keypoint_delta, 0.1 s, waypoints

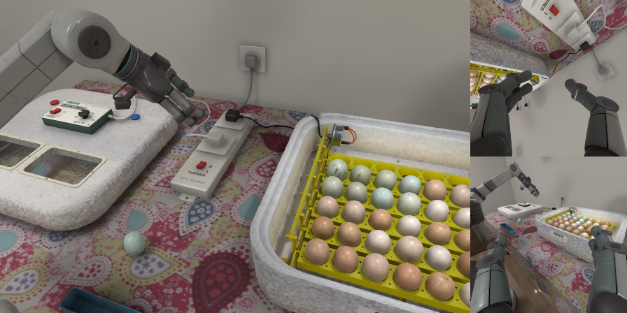R 264 360 -8, -38 12 92, 92 -2 39, 126, tips 0 -75 146, 12 74 147, -12 74 147. L -102 345 610, 54 73 41, -33 -26 91, 51, tips 0 35 145, 12 -34 147, -12 -34 147. Camera 598, -3 62 78, 100 5 0

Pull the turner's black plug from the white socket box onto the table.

R501501501 L518516548474512501493504507t500501501i500500500m500500500
